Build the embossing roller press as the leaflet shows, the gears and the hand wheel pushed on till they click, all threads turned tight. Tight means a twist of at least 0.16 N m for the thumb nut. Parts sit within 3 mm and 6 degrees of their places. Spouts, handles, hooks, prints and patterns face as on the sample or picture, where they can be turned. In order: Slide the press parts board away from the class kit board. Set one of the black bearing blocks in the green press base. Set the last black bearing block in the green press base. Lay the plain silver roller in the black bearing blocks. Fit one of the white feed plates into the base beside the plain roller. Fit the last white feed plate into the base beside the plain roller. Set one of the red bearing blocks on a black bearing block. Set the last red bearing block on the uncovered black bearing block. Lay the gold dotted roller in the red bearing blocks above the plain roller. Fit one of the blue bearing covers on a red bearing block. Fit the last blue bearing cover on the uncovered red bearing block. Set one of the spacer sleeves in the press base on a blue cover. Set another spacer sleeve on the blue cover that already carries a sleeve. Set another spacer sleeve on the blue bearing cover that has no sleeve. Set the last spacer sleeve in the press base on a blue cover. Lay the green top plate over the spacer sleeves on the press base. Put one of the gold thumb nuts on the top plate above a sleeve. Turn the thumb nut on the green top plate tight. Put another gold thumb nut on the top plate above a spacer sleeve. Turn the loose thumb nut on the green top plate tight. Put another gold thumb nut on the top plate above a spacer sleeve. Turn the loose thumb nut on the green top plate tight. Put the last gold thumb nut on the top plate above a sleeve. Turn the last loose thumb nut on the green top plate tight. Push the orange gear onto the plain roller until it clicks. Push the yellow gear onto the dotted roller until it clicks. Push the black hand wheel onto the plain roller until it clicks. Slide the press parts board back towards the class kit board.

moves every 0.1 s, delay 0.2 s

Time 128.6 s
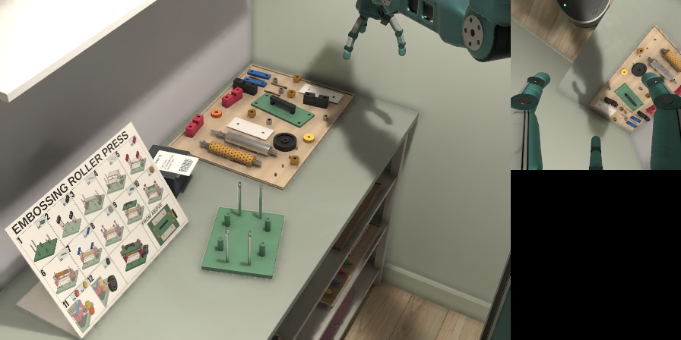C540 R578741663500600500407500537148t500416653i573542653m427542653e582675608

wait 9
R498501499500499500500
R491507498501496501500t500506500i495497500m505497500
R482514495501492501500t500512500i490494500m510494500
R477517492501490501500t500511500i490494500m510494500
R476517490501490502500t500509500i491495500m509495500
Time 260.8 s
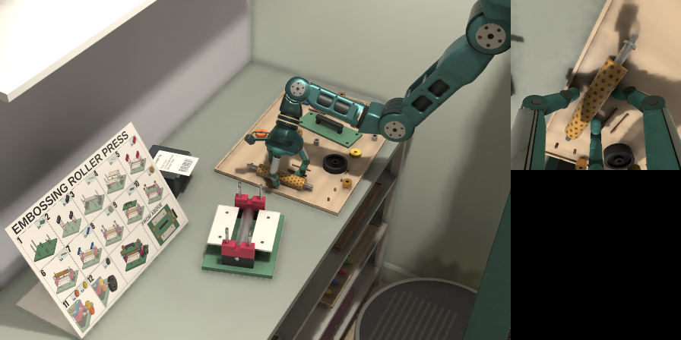C540 R522816619500600500547500588058t500463653i532519653m468518653e592765613

Rt500509500i492495500m508495500
Rt500504499i498499499m502499499
Rt500505499i493496498m507496498
Rt500502500i497498500m502499500
Rt500504500i496498500m503498500
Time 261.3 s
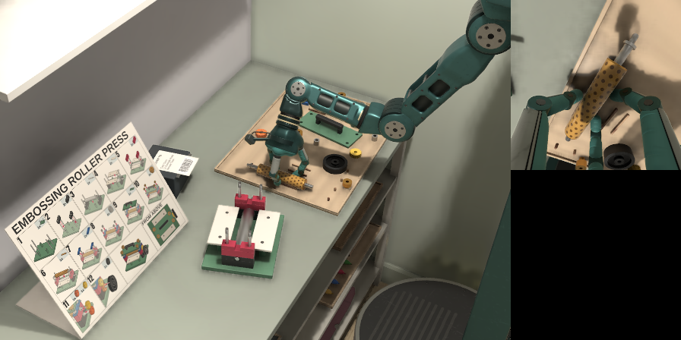C540 R522816619500600500547500588046t500469652i527516653m473516653e592765613

Rt500498501i497498501m503498501
Rt500502499i497498499m503498499
Rt500507497i491495496m509495496
Rt500513495i485492493m514492493
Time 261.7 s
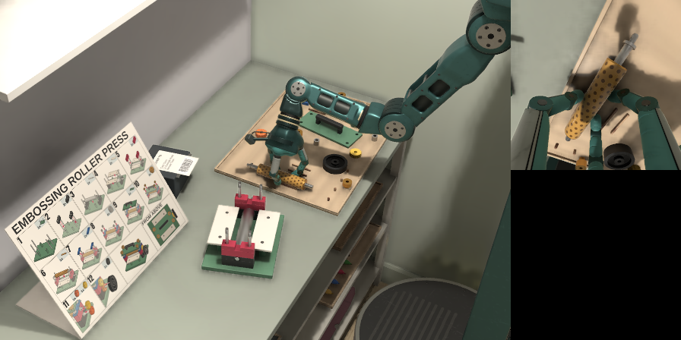C540 R522816620500600500547500588042t500469653i525514653m475514653e592765613

Rt500514495i485491493m515491493
hold
hold
R500496500
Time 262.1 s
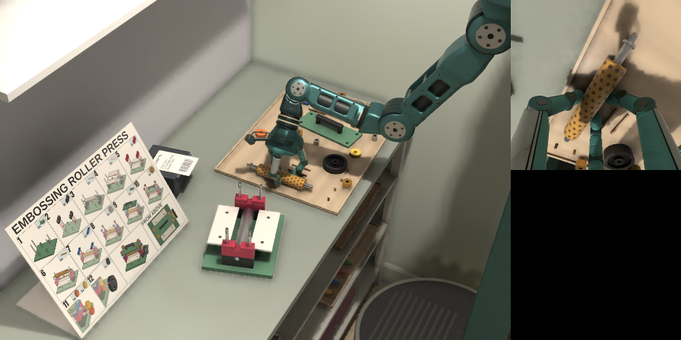C540 R522816620500600500547500588034t500470652i520511650m480511650e592765613

R500493500
R500489500
R500486500
R500484500
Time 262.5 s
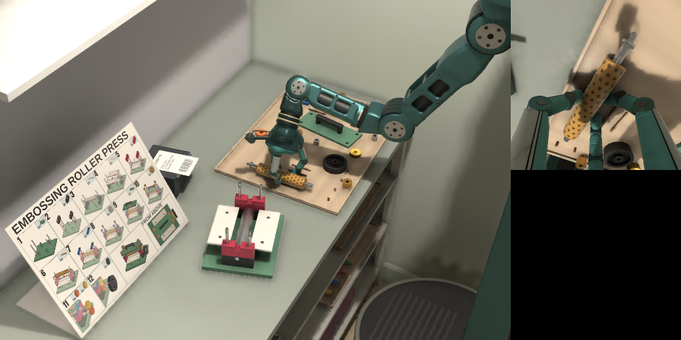C540 R522815620500600500547500589032t500469652i518511650m482511650e592765613

R500485500
R500490500
hold
hold
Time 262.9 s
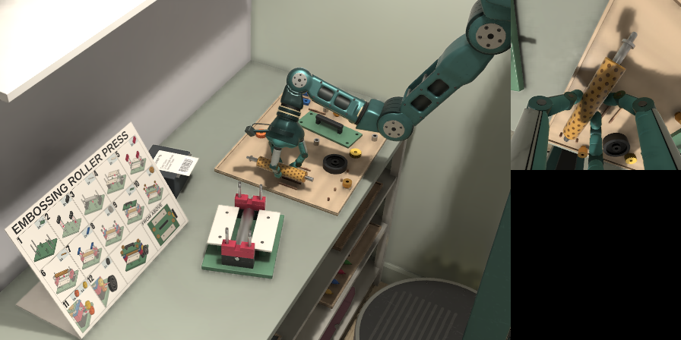C540 R522809620500600500547500589032t500469652i518511650m482511650e592765614

hold
R498485500
R495469500499500501500
R486456500500499505500
R479451501502497509500
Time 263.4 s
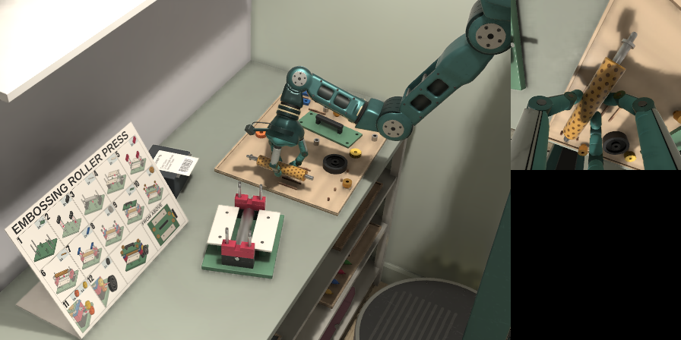C540 R522807620500600500547500588032t500469652i518510650m482510650e591764614

R471448501506491513500
R467450502511485517500
R465455501515481519500
R464460499516479520500
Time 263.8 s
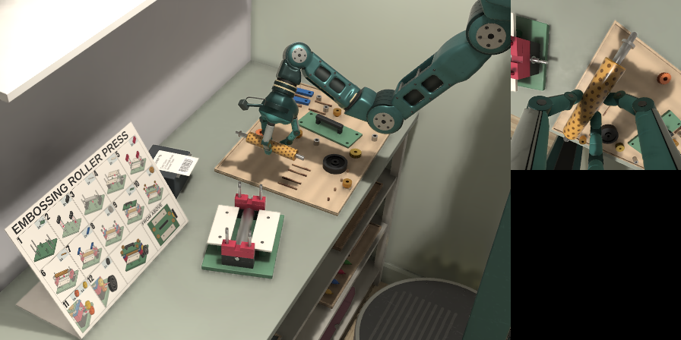C540 R513787620488599503541502591032t500469652i518510650m482510650e584760616

R465464496517478519500
R467467494518477519500
R469469491519476518500
R471471488519476518500
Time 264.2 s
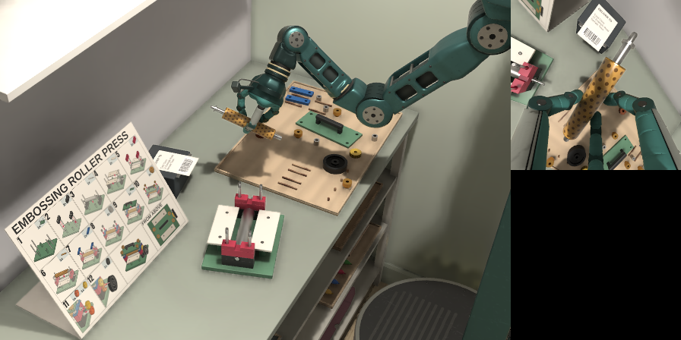C540 R497770619458589516514489598032t500469652i518510650m482510650e576754614

R473472485519476517500
R475474483519476516500
R477476480520476515500
R479477477520475515500m508495497
